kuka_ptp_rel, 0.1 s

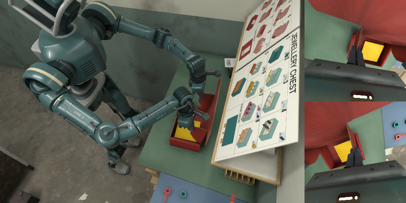R joints 74 17 -72 70 61 -90 53, 593 -91 195, 20 -3 -98, -7 -100 1, 2. L joints 67 14 -59 69 51 -97 48, 593 94 195, 19 2 -98, 8 -100 -1, 2. Torso joints 453. Base. Camera 677 -552 1041, -29 52 -81, 93 35 -11

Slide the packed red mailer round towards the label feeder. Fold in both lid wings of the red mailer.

R: PTP_REL {A1 -0.17, A2 0.33, A3 -0.01, A4 0.72, A5 -0.22, A6 0.17, A7 0.33}
R: GRIP(0.1)
L: PTP_REL {A1 -0.15, A2 0.15, A3 -0.14, A4 0.59, A5 -0.28, A6 0.05, A7 0.27}
L: GRIP(0.0)
